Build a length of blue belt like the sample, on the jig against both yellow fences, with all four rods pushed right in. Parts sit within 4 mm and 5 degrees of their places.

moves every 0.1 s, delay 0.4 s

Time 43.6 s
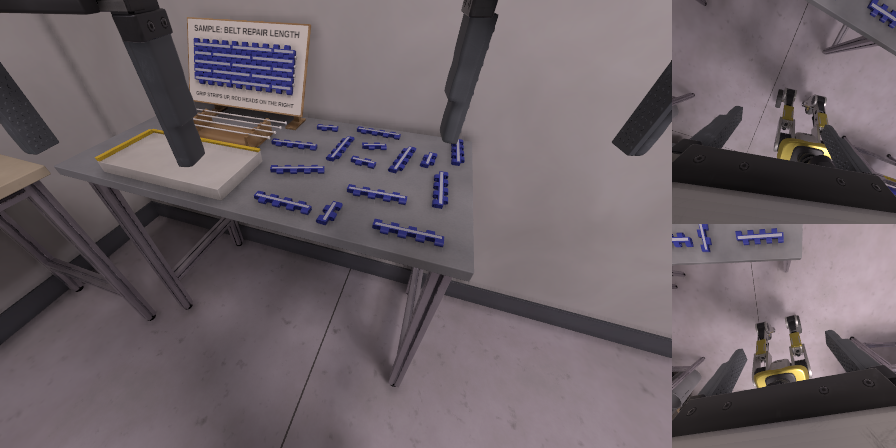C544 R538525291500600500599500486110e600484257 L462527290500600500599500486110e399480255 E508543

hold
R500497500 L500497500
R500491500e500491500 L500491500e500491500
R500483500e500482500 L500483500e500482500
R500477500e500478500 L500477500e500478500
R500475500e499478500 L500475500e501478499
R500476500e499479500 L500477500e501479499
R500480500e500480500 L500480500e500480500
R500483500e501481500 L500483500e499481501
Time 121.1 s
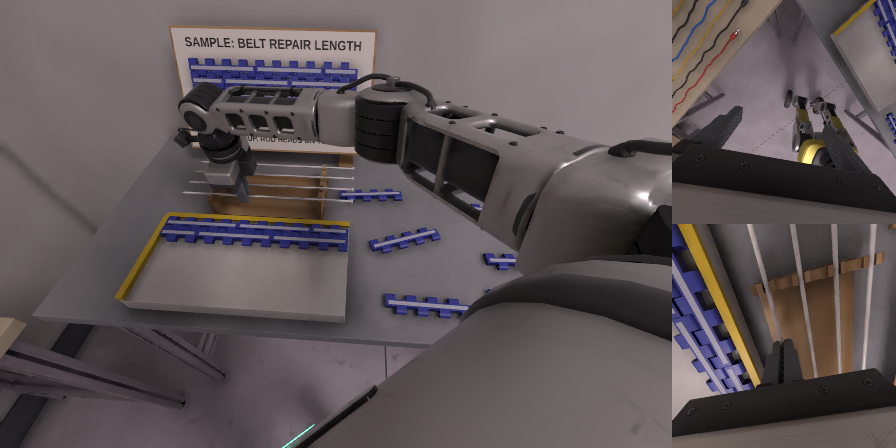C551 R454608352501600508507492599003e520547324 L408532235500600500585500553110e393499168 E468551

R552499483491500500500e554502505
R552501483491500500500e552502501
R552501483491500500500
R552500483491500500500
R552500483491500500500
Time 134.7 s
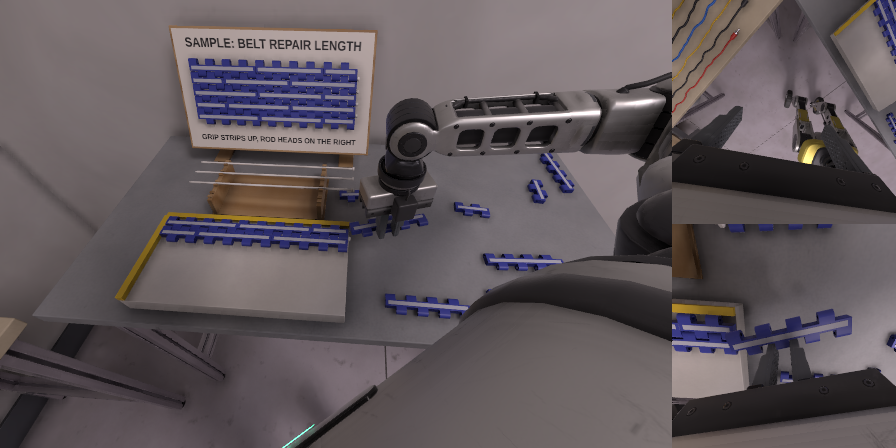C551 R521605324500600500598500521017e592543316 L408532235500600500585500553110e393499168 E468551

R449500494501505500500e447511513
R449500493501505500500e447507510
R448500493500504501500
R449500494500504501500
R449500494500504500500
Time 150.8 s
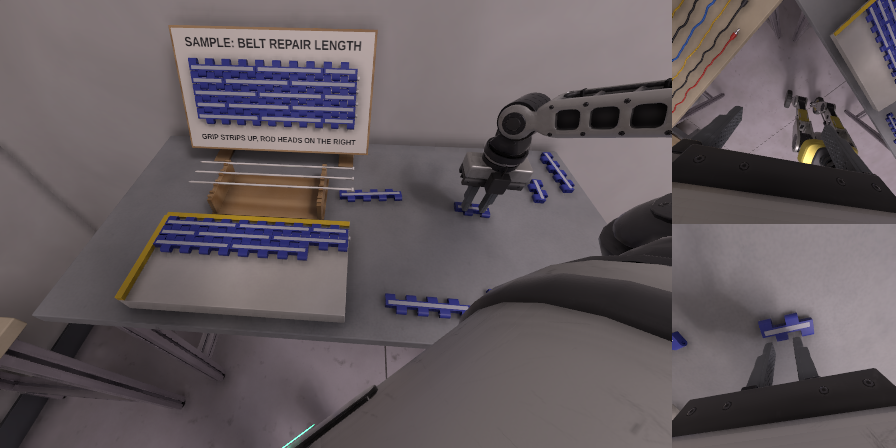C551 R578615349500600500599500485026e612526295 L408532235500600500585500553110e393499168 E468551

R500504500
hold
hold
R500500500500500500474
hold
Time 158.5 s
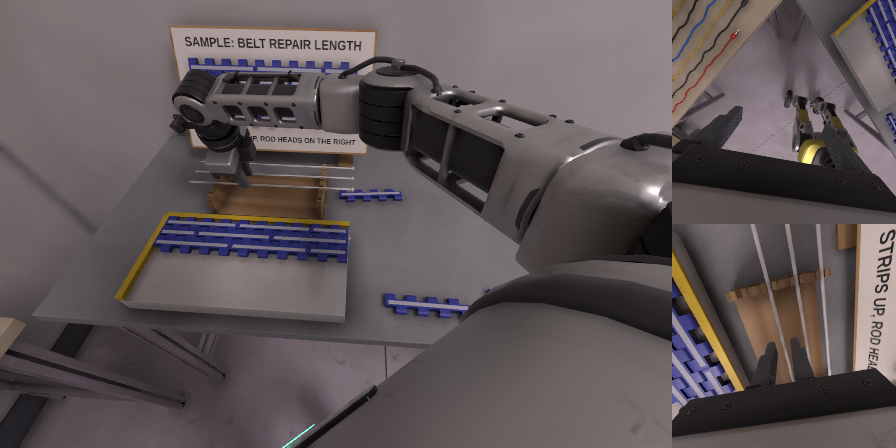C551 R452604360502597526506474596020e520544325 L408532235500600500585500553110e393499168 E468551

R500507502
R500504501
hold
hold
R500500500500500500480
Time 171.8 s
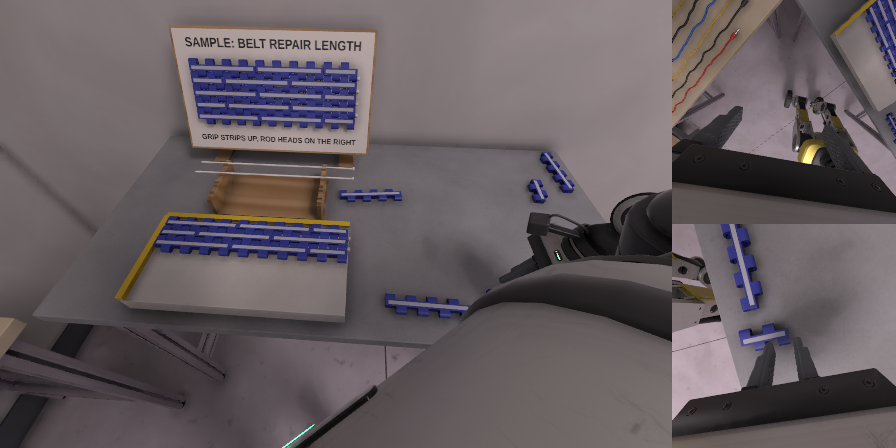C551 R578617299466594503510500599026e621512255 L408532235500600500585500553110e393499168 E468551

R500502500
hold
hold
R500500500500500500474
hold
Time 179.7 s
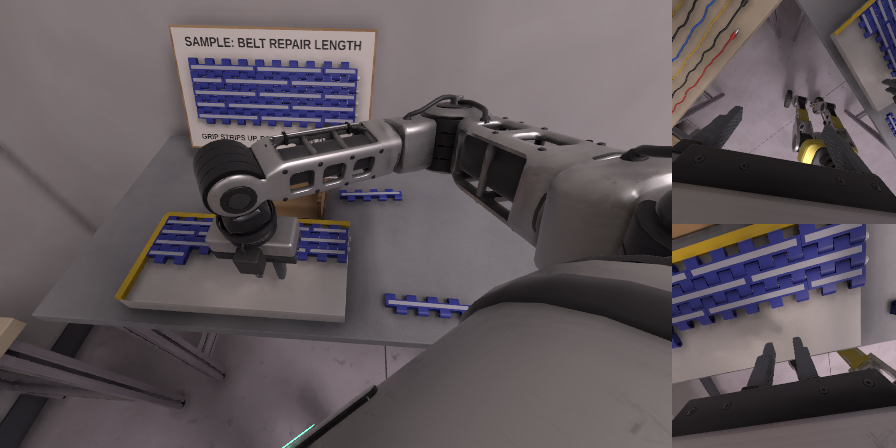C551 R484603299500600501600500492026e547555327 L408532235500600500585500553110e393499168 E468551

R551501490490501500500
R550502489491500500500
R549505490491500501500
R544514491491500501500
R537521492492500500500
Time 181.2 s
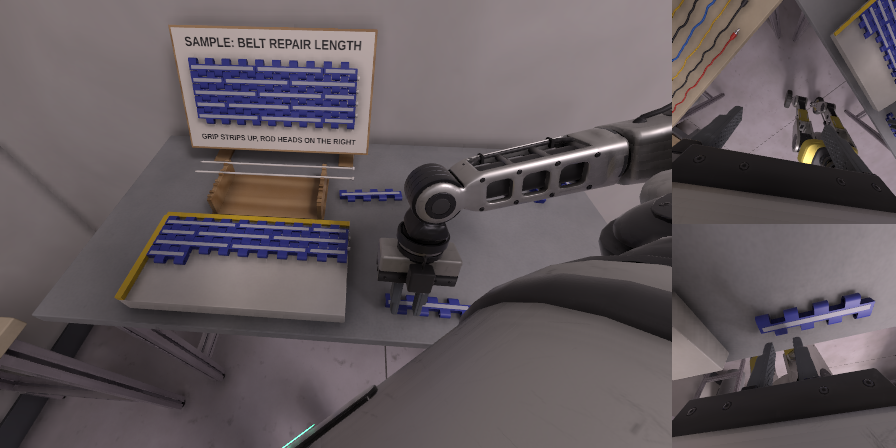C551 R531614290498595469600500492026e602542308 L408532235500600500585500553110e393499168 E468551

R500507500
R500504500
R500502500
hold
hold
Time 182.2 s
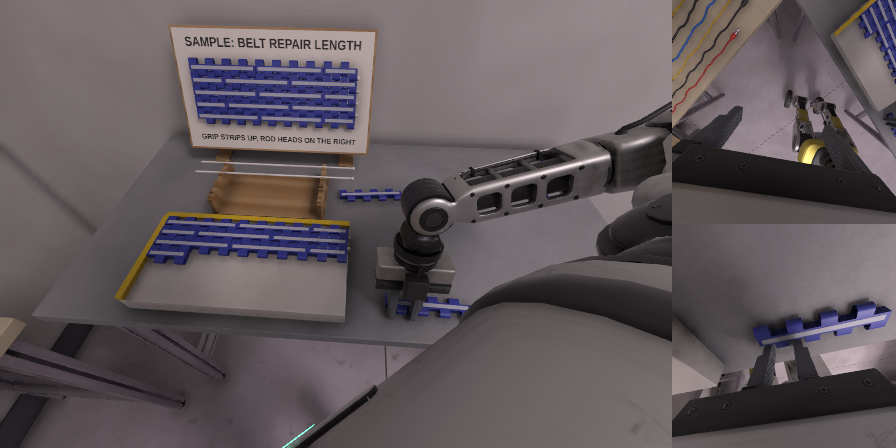C551 R531620290498595469600500492017e600545308 L408532235500600500585500553110e393499168 E468551

hold
R499485500
R496470500
R483465503
R467467506
R455477507
R449487508
R446495509
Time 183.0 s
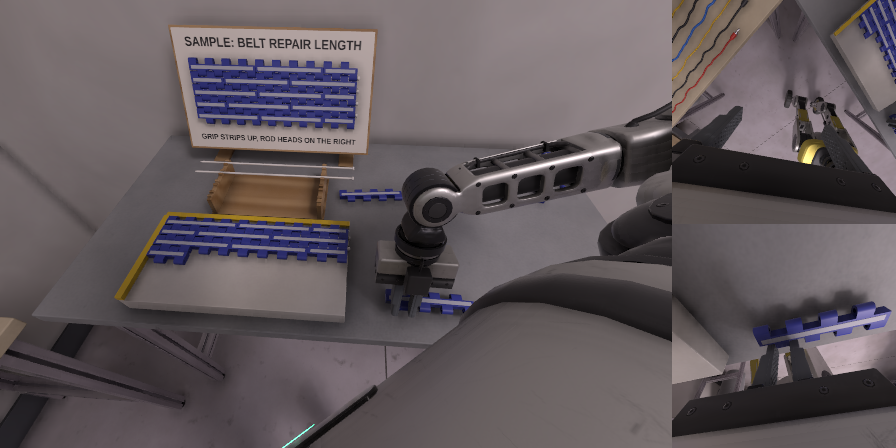C551 R527610291497595470600500492017e599543310 L408532235500600500585500553110e393499168 E468551

R445498509
R445500509e444511516
R446500509500499500500
R446500509
R446500509
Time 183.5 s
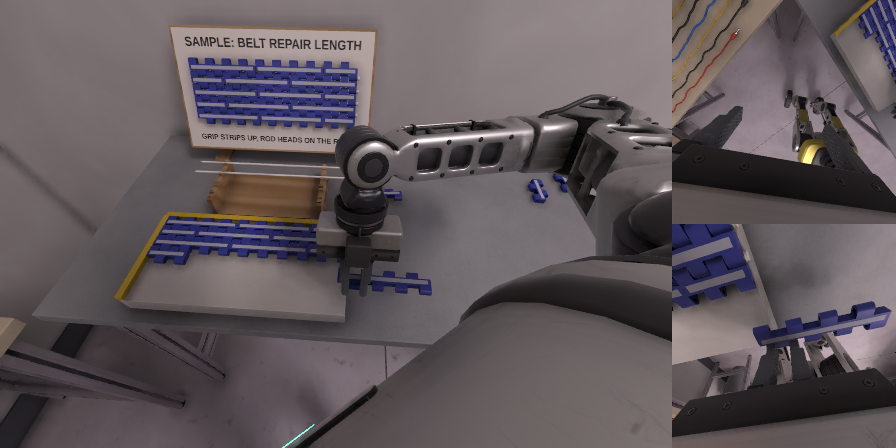C551 R503603294498595469600500492017e572555323 L408532235500600500585500553110e393499168 E468551

R446501509
R446501509
R446501509501500501500
R446501510
R448505510
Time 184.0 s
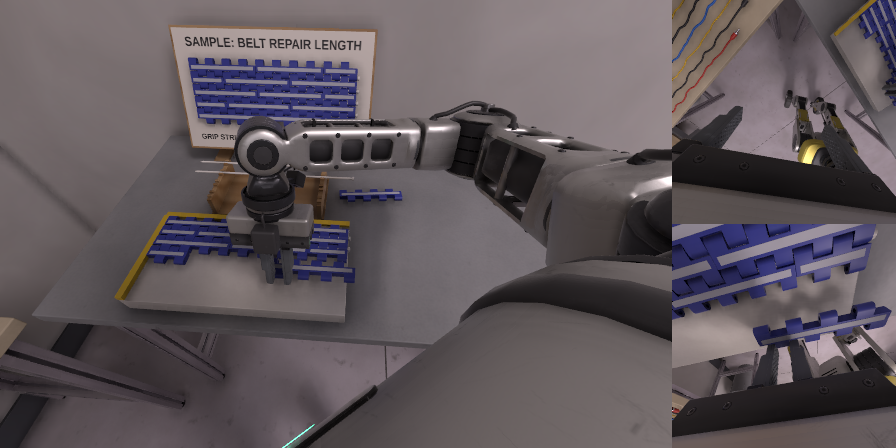C551 R470603299499595468600499493017e542558326 L408532235500600500585500553110e393498168 E468551

R453511509
R471517506
R490520503
R500514502
R501505501
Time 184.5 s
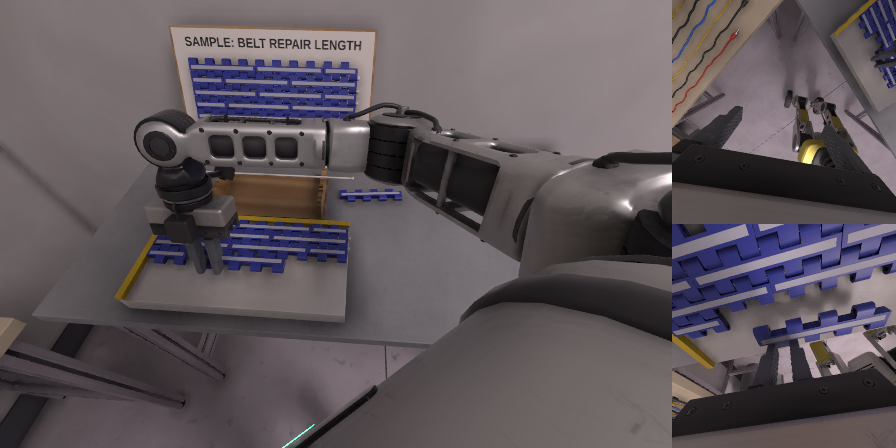C551 R442605304499595469600499493017e515555318 L408532235500600500585500553110e393498168 E468551

hold
hold
R499501502500499500500
R498502504499499500500
R498501506
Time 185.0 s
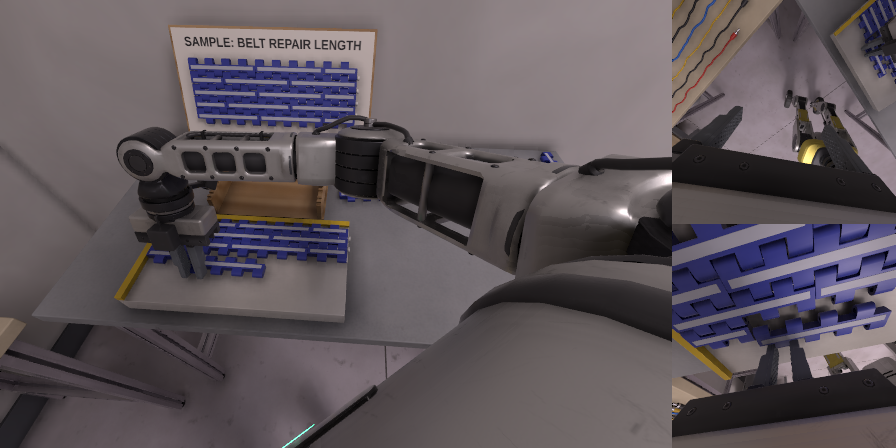C551 R439610304498595469600500493017e512557316 L408532235500600500585500553110e393499168 E468551

R500500507
R500500508
R500500509
R499500506
R500500503500500501510
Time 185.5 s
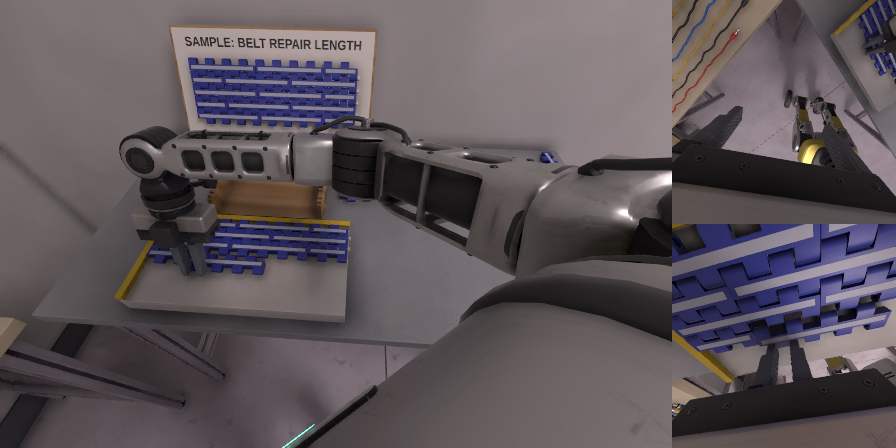C551 R439611307498595468600500494017e511557316 L408532235500600500585500553110e393499168 E468551

R500500502500500501509
R500500500
R500496498
R501491498
R508485503501500500500e508491509
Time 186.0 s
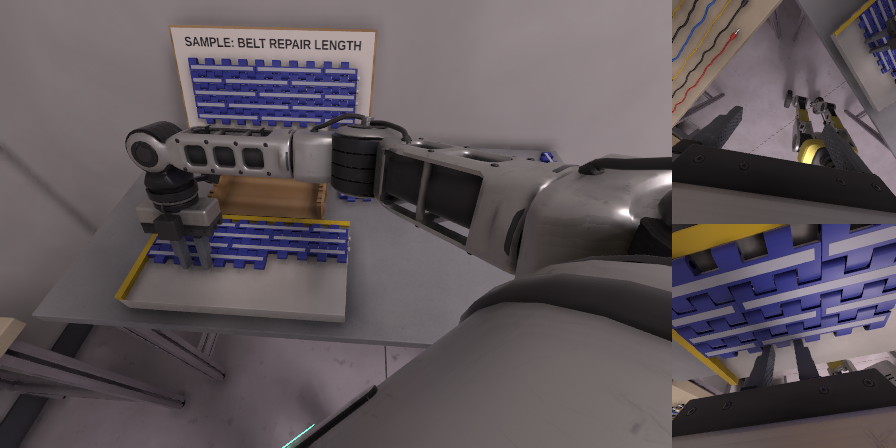C551 R439611310497595468600500493026e511556316 L408532235500600500585500553110e393499168 E468551

R517481508502500500500
R532485515
R544492520502500499500
R550497523502500499500
R551499523502499500500
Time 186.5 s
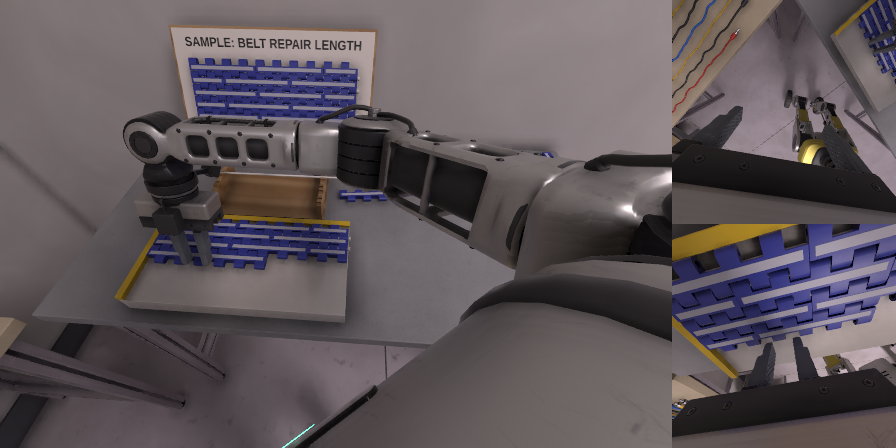C551 R442605311497595470600501494026e516554320 L408532235500600500585500553110e393499168 E468551

R551500521502499500500
R551500520502500499500e548495506
R551500519502500499500e548492503
R552500518502500499500
R553500516502500499500
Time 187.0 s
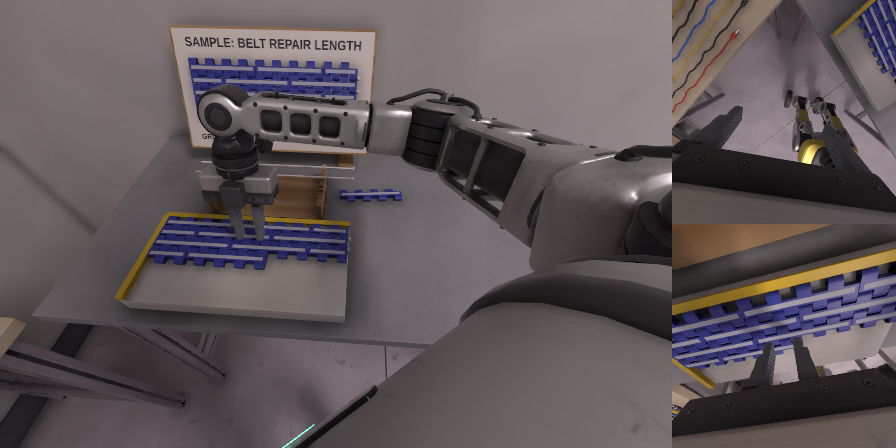C551 R471603323497597474600501494026e541554327 L408532235500600500585500553110e393499168 E468551

R553500514502500499500
R553500511502500499500
R554500508502500499500
R555500505502500500500
R555500502503500500500
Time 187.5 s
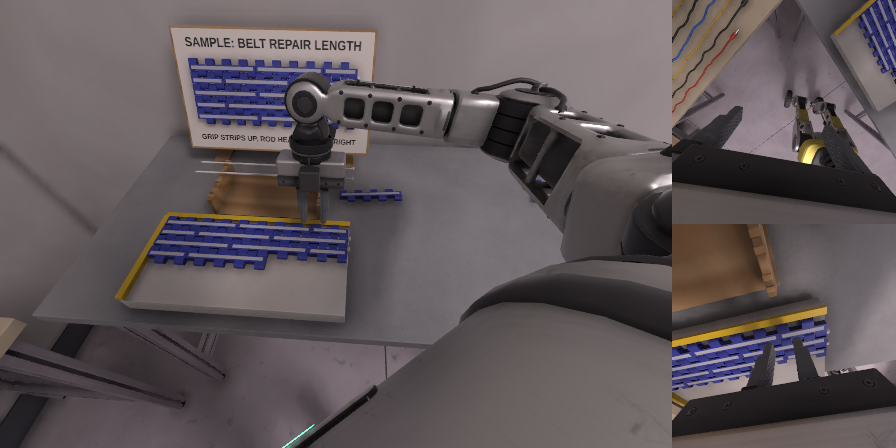C551 R497603332498598478600500494026e568550326 L408532235500600500585500553110e393499168 E468551

R555500499503499499500
R554500495502499499500
R553500491502500500500
R553500487503500500500
R552500483503500499500
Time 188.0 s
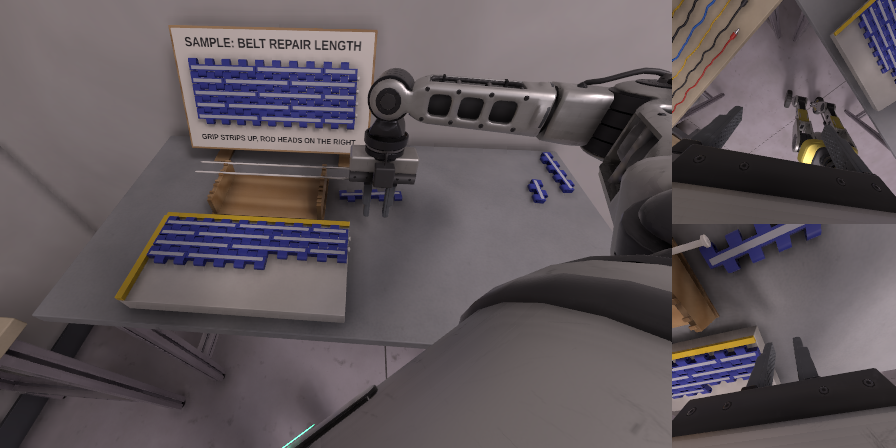C551 R527603334499599483600500494026e594542315 L408532235500600500585500553110e393499168 E468551

R551500481502500499500
R550500478502500500500e522466456
R548500475502500500500
R547500473502500500500
R546500471502500499500
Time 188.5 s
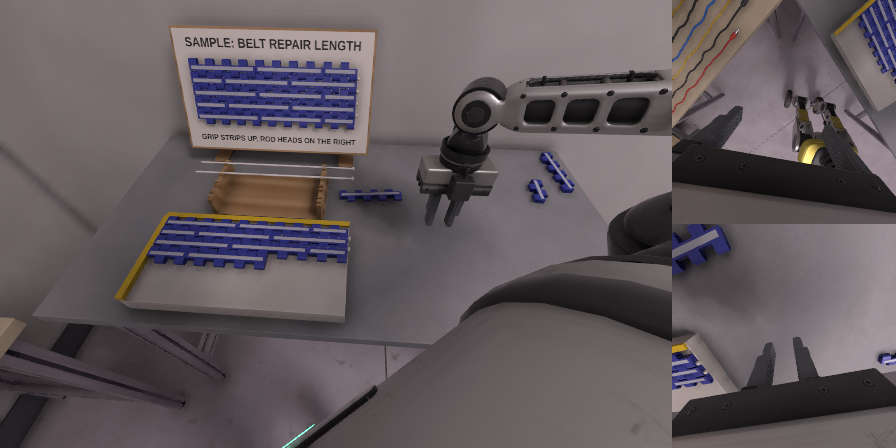C551 R556603327499599488600500495026e613525294 L408532235500600500585500553110e393499168 E468551

R545499469502500499500
R544500468502500500500
R543500467502500500500e495477453
R542500466502500499500e493483454
R541502465502500499500
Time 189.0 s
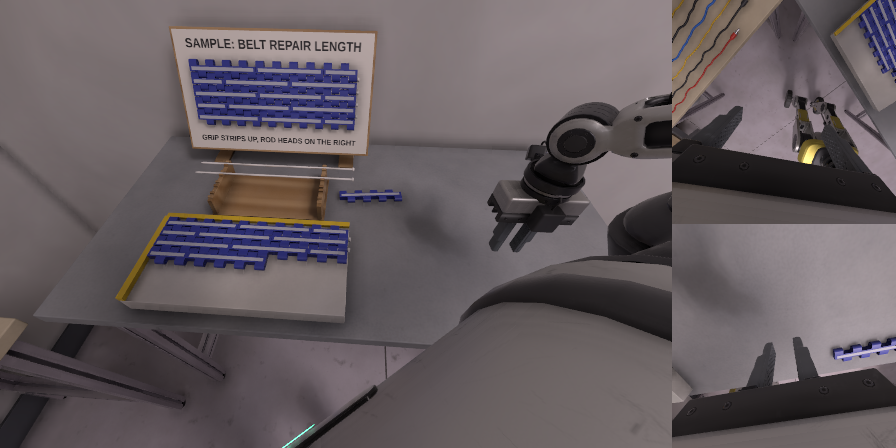C551 R582603311500600493600500495026e618507269 L408532235500600500585500553110e393499168 E468551

R541506465502500500500
R537515468502500500500e492488486
R531522473502500500500e495488508
R521523483501500499500e500494521
R510520492501500499500e503500523
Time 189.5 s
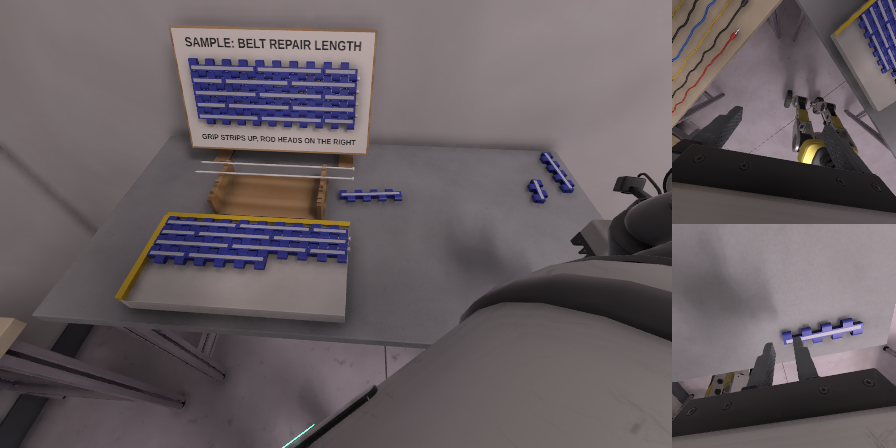C551 R605604293500600497600500495026e614497245 L408532235500600500585500553110e393499168 E468551

R503512497e503501516
R501504499
hold
hold
R500506500
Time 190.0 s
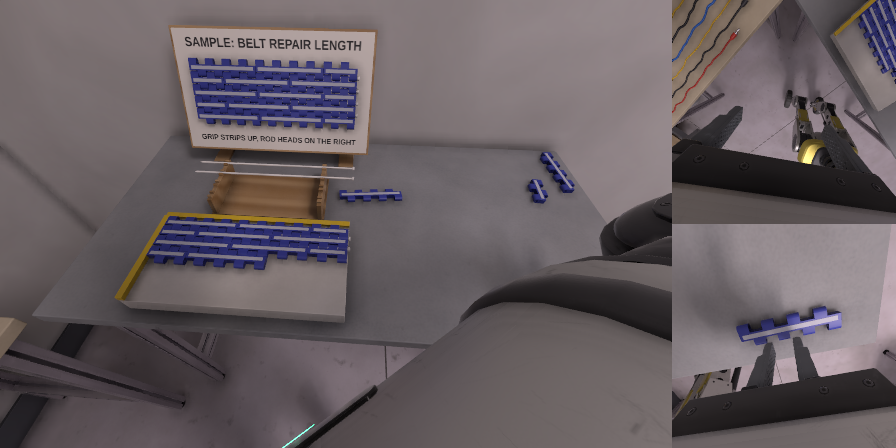C551 R615615284500600500600500495026e614495253 L408532235500600500585500553110e393499168 E468551

R500512500
R500514500
R500511500
R500507500
R500504500
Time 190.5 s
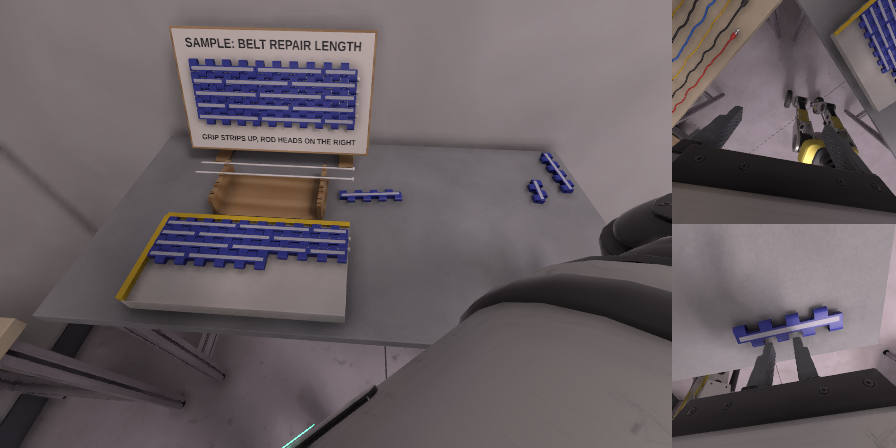C551 R615618284500600500600500495026e615497255 L408532235500600500585500553110e393499168 E468551

hold
hold
R499500500500500500474
hold
R500500500
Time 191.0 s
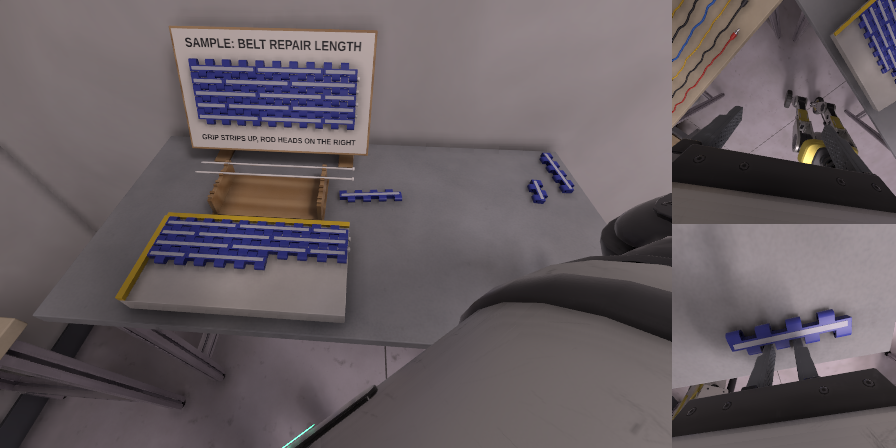C551 R615621284500600500600500495026e616499258 L408532235500600500585500553110e393499168 E468551

hold
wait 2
R499486500
R497472503
R488466512
R477468523
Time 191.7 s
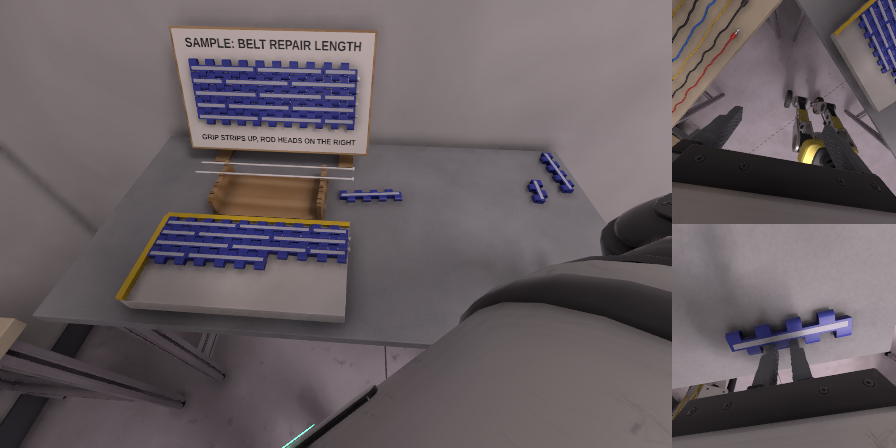C551 R615621284500600500600500495017e616499258 L408532235500600500585500553110e393499168 E468551

R469477532e495492507
R465487536e501502517
R463494536e505508525
R461497536e506513530
R459499535e507518531
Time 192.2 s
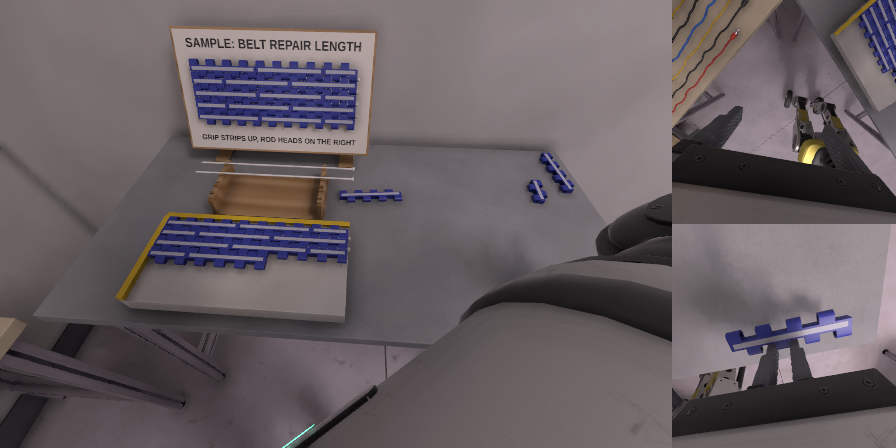C551 R606606293500600500600500495017e612490255 L408532235500600500585500553110e393499168 E468551

R458500533
R456500531
R455500528
R453500524501501500500
R451500520
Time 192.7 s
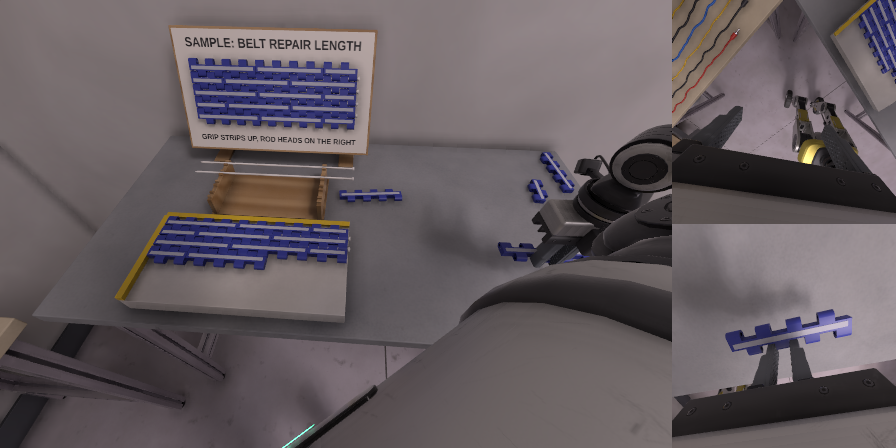C551 R586604311500600499600500495017e614498271 L408532235500600500585500553110e393499168 E468551

R449501515
R448501510
R448500504
R447500499
R447500493
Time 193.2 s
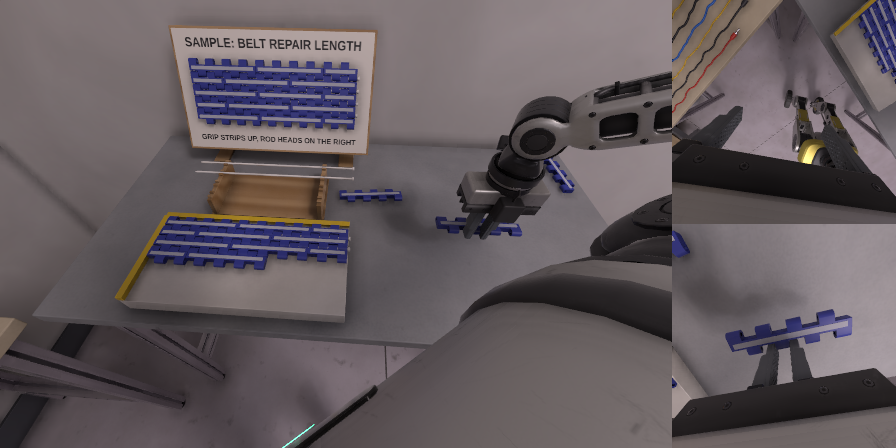C551 R558604325501600500600499494017e613518291 L408532235500600500585500553110e393499168 E468551

R448500489e465543530
R449500485
R450500482
R451500479
R451500477
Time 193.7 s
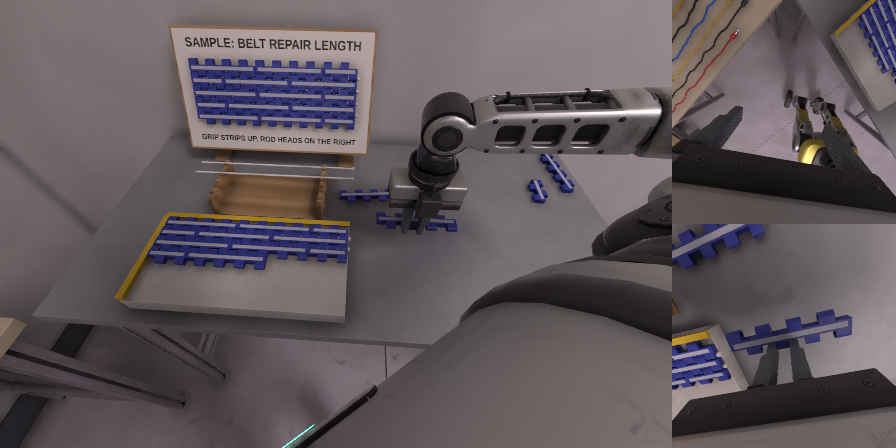C551 R532604324500600500600500494017e599544309 L408532235500600500585500553110e393499168 E468551

R452500475500500501500
R453502475e447515512
R456506476e450507511
R461510478e456509504
R477515486e474511497
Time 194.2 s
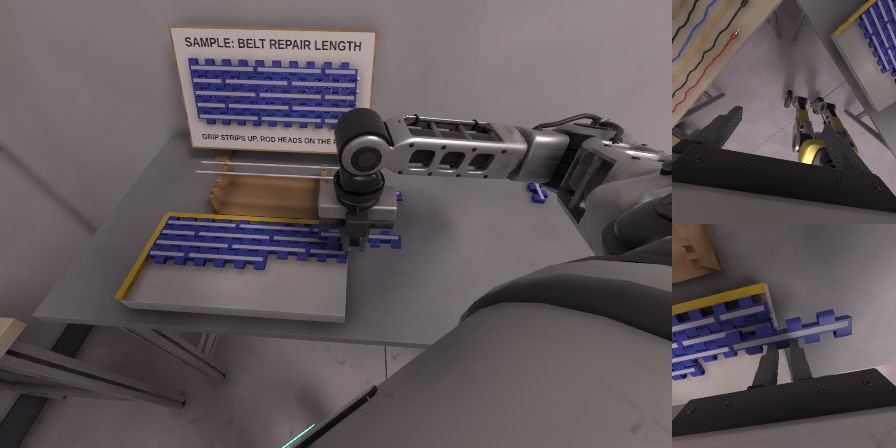C551 R505604313500600500600500494017e572562320 L408532235500600500585500553110e393499168 E468551

R492518494e494508496
R500512499
R501504500
hold
hold
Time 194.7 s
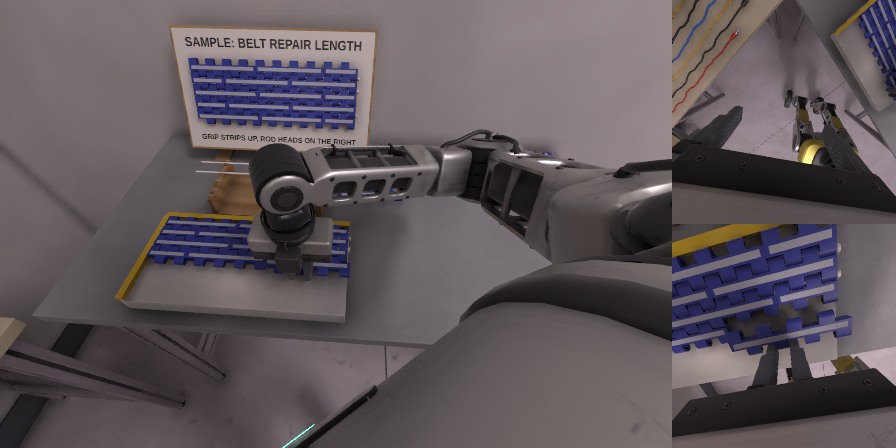C551 R486610302500600500600500494017e555566321 L408532235500600500585500553110e393499168 E468551

R499501503499500500500
R498502505
R498501506
R499500507
R500500508
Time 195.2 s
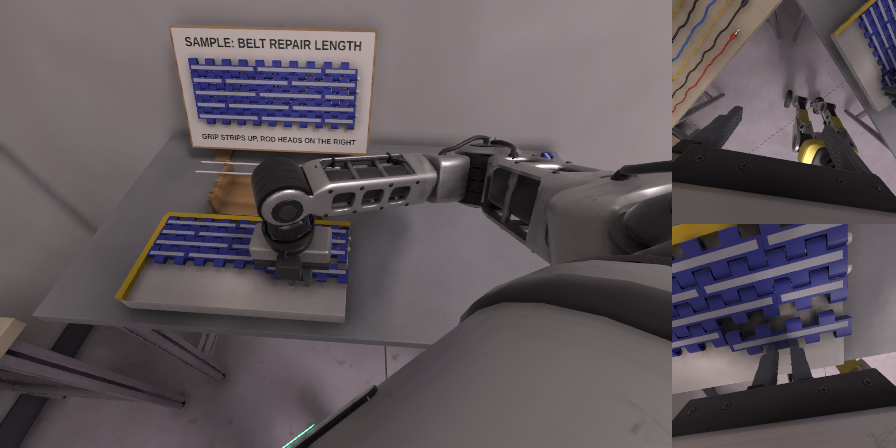C551 R486612303500600500600500494017e555567321 L408532235500600500585500553110e393499168 E468551

R500500509
R500500506
R500500503500501499510
R500500502500500500509
hold
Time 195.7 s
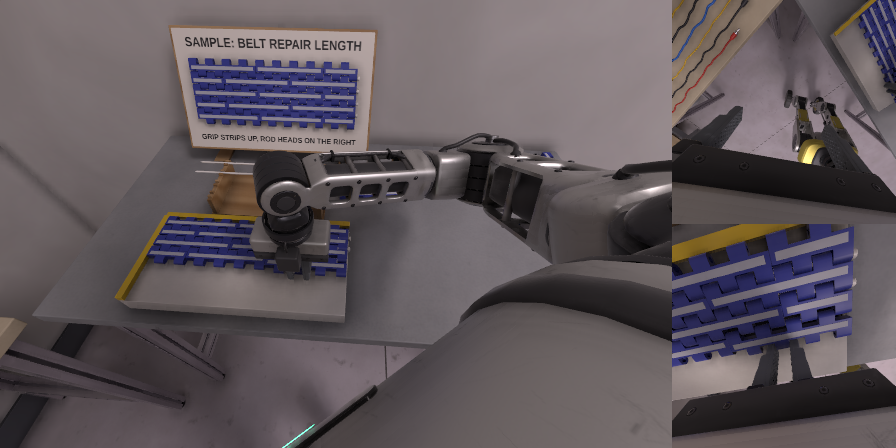C551 R486612306500600499600500494017e556566322 L408532235500600500585500553110e393499168 E468551

R501501500
R501500500
R501497499
R500492498500499499500
R499486498500496499500
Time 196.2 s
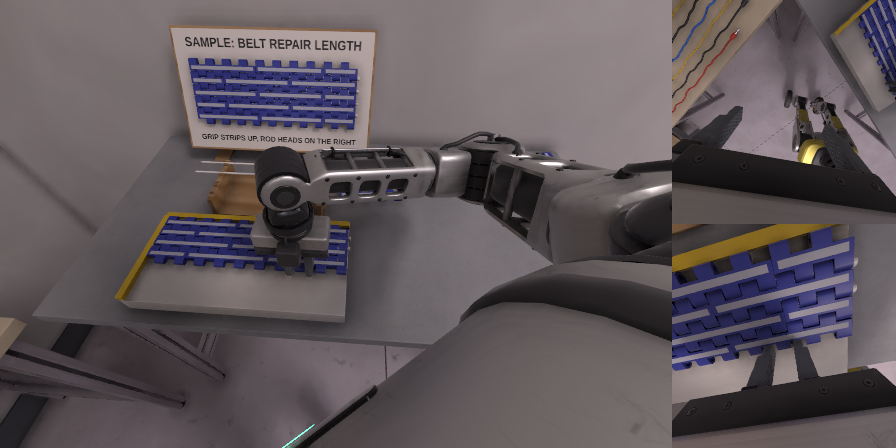C551 R485612307500600499600500493026e556566322 L408532235500600500585500553110e393499168 E468551

R498481501500491498500
R496478508500487497500e489478512
R493478514500484496500e486469515
R490484520501483496500e485475511
R487492524501483496497e484484506
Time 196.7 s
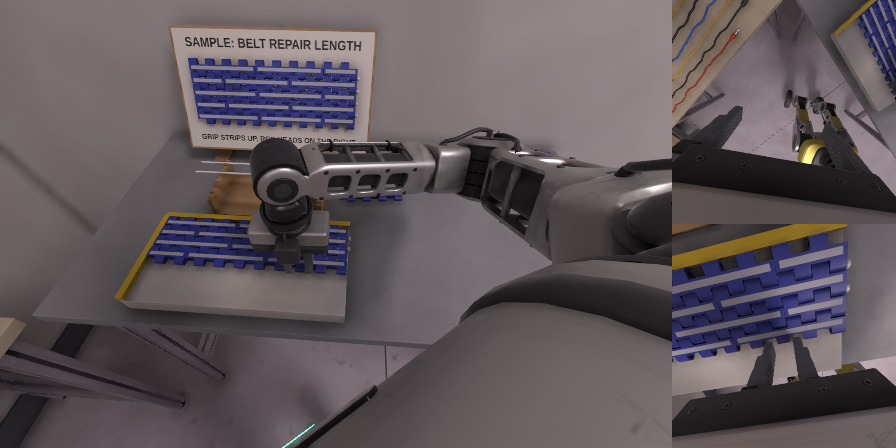C551 R485605307502600499600498503026e554564323 L408532235500600500585500553110e393499168 E468551

R486497526501483496500e484490503
R486499527501482497500
R486500527502482497500
R486500527502483497500
R486500526502483497500
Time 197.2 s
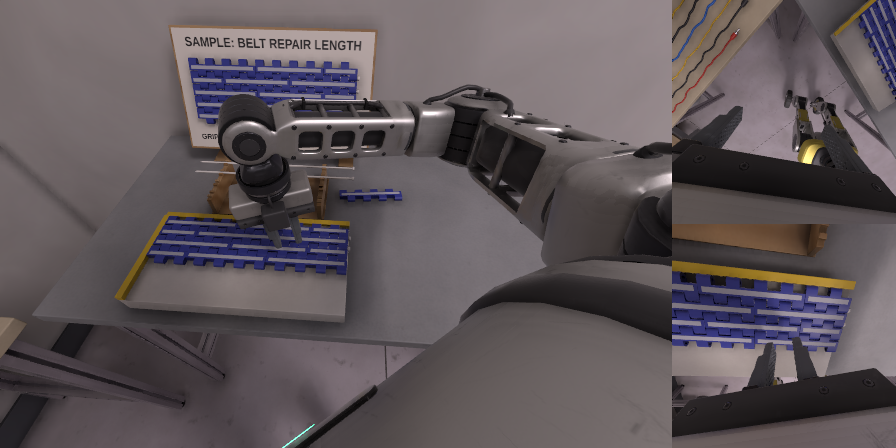C551 R480599318509600502595491531023e546552328 L408532235500600500585500553110e393499168 E468551

R486500526503483497497
R486500527503483497500
R486500527503482498500
R486500527503482498500
R486500527503483498500
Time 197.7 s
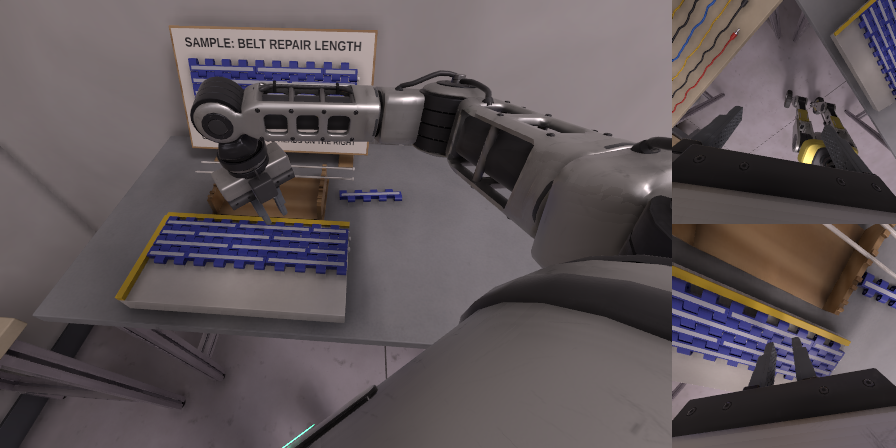C551 R471599334514599510576483562020e537548328 L408532235500600500585500553110e393499168 E468551

R486500527504483498500
R486500526504482498497
R486499527504482499500
R486500527504483499500
R486501527504483499500
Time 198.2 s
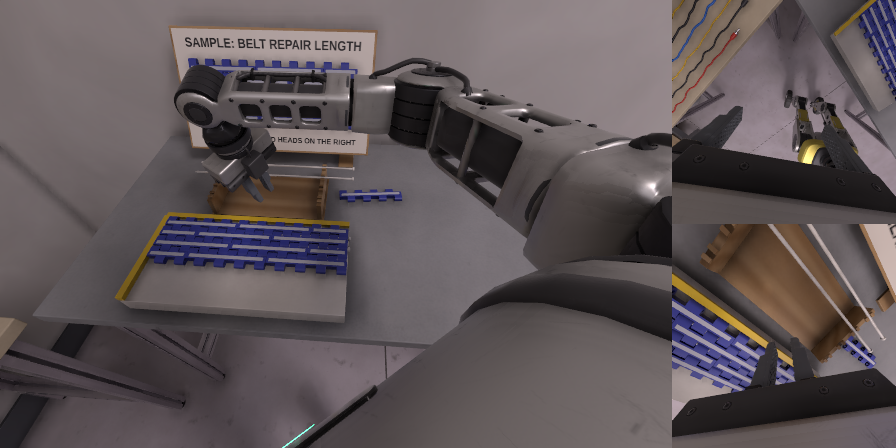C551 R463600349513597520551476583020e528545327 L408532235500600500585500553110e393499168 E468551

R486501526504483499500
R487504525504483499500e489496496
R488508522504484500500e489498497
R492511514503488500500
R496512506502492500500
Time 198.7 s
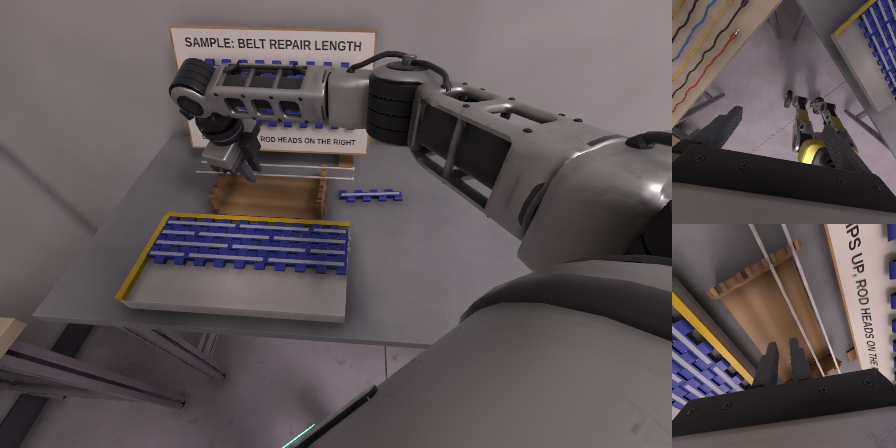C551 R457600362508595529524470592017e521543325 L408532235500600500585500553110e393499168 E468551

R499508502
hold
hold
R501506502
R501512504
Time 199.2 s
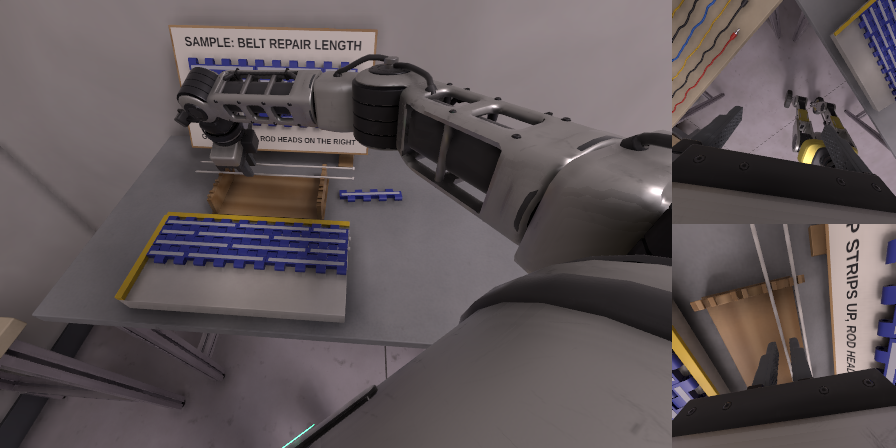C551 R453604369503594534506466594017e518543324 L408532235500600500585500553110e393499168 E468551

R500514504
R500511503500500501500
R500507502
R500503502
hold
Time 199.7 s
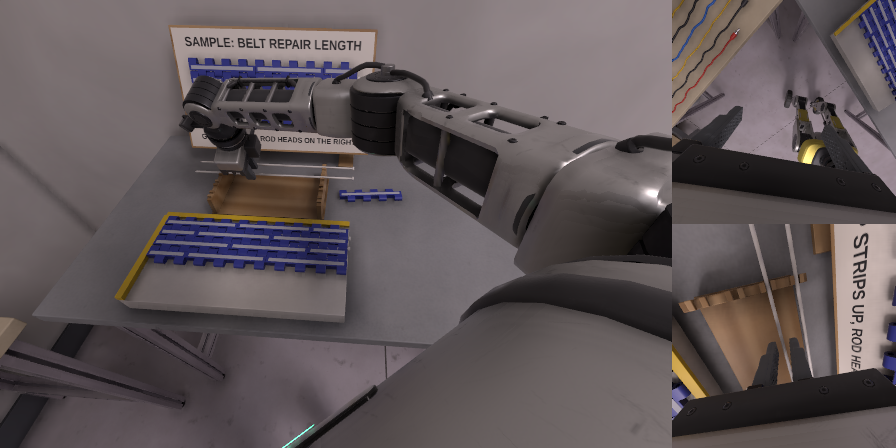C551 R453608370503594534506466594017e517545323 L408532235500600500585500553110e393499168 E468551

hold
R500500500500500500483
hold
hold
hold
hold
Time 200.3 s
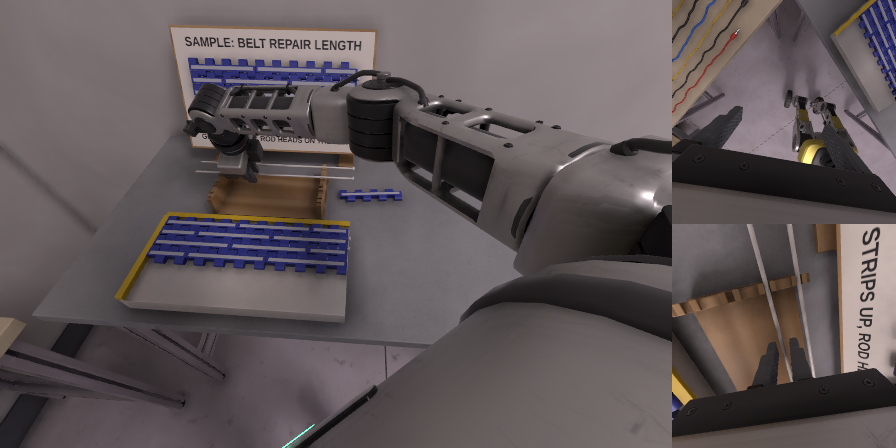C551 R453610371502594534506466594006e516546322 L408532235500600500585500553110e393499168 E468551

hold
R505490497499500500500
R513481492498500500500
R526483483494500500500
R538491475490500501500
R545497472488500501500
R547499470488500500500e551500507
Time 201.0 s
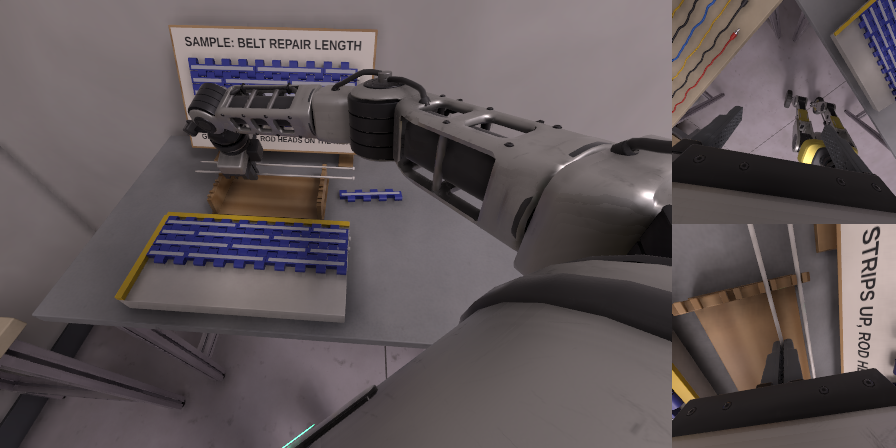C551 R456606369502594533506467594003e521544325 L408532235500600500585500553110e393499168 E468551

R546500470488500500500e550498503
R545501470488500500500e548500499
R546501470487500500500e546501496
R546501470487500500500e546499493
R546501470488500500500
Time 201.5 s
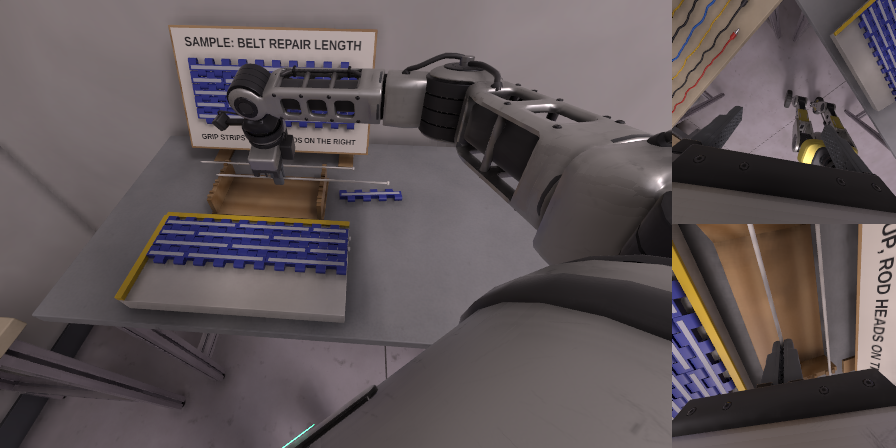C551 R478604355500599515506485599003e548544330 L408532235500600500585500553110e393499168 E468551

R546500470488500501500
R546500470488500501500
R546501470488500500500
R545501470488500500500
R545500470488500501500
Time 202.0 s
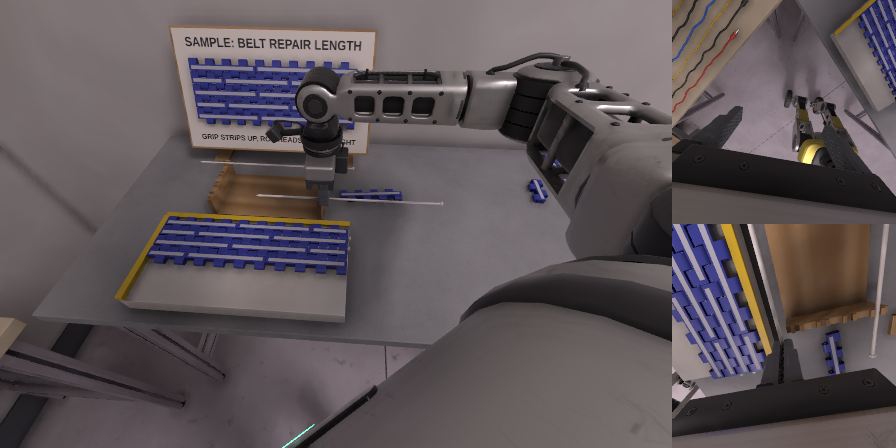C551 R503604339499600493506507600003e574544326 L408532235500600500585500553110e393499168 E468551

R546500471488500501500
R546500471488500500500
R545501471488500500500
R543505472489500500500
R532516478493500500500
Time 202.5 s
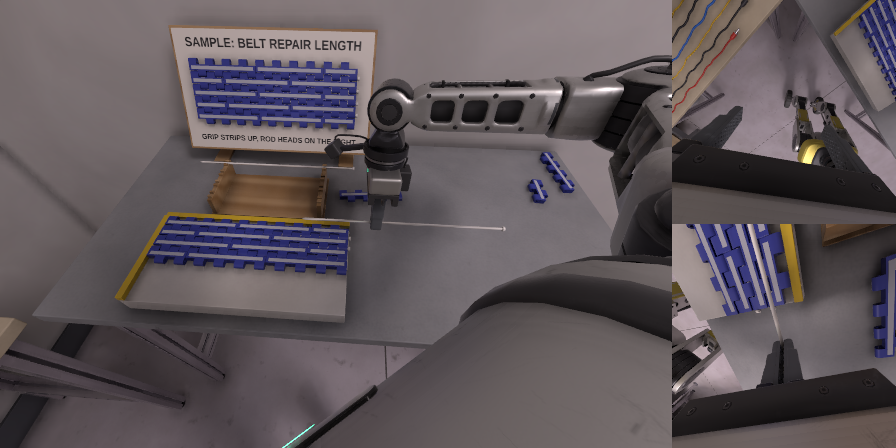C551 R526604324498597474506526596003e596539313 L408532235500600500585500553110e393499168 E468551

R518525485497500500500
R501520494
R488510499
R488503501
hold
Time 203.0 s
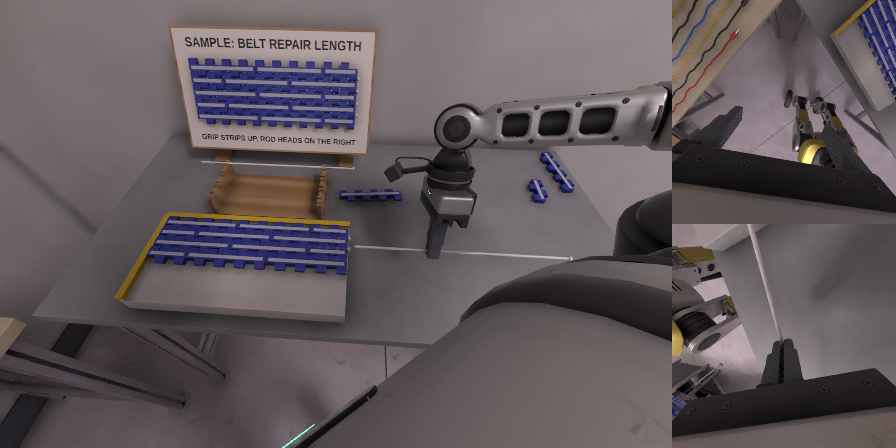C551 R547609310497591458506542590003e608533302 L408532235500600500585500553110e393499168 E468551

hold
hold
R498501500
R495501500
R494501500
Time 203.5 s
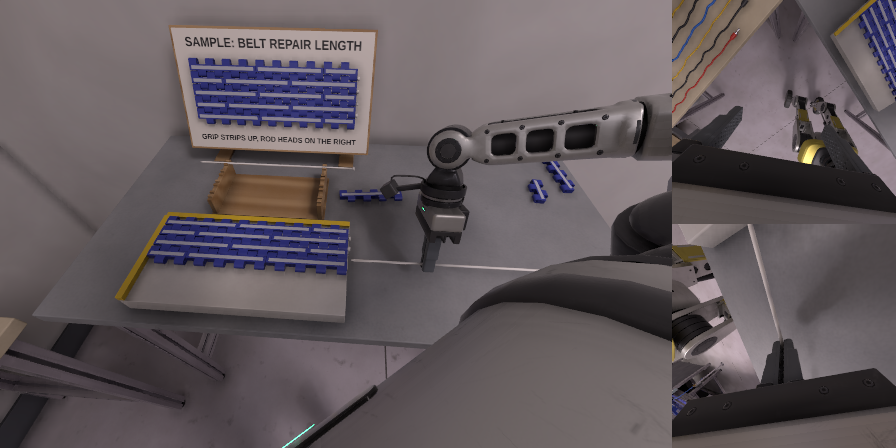C551 R544613310497591458506542590003e606535304 L408532235500600500585500553110e393499168 E468551

R493500500
R492500501
R493500501
R496500500
hold
